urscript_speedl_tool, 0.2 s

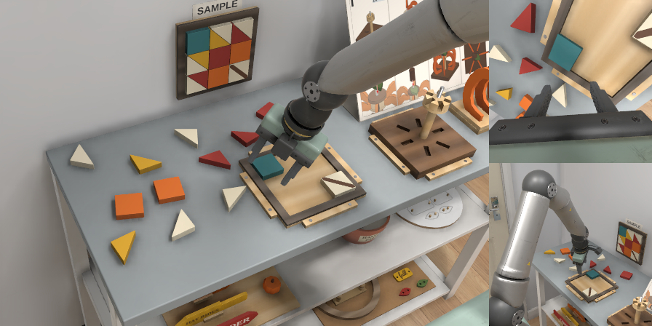R 108 755 752, -28 95 12, 85 30 -43, 63. Camera 823, 6 70 71, 100 -8 0

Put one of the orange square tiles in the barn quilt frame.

speedl(in_tool([-0.109, -0.177, 0.054, 0.01, 0.32, -0.95]), a=5)
rq_move(110)
